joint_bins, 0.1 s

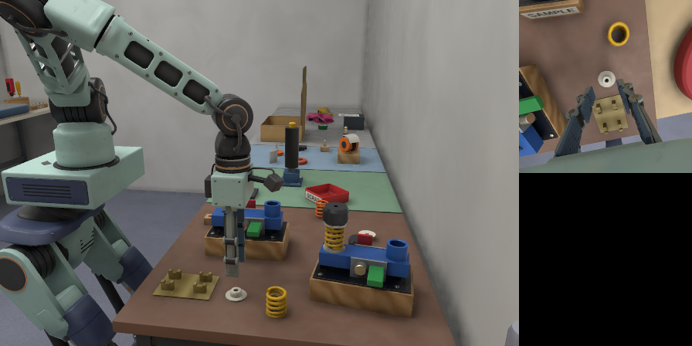R joints -108 -54 -117 114 -62 55 23, 435 -187 83, 0 0 -100, 1 -100 0, 46. Torso joints 329. Base. Camera 603 -909 483, -16 94 -29, 99 16 -1

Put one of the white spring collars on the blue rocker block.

127 127 126 128 126 126 129 85 128 128 128 128
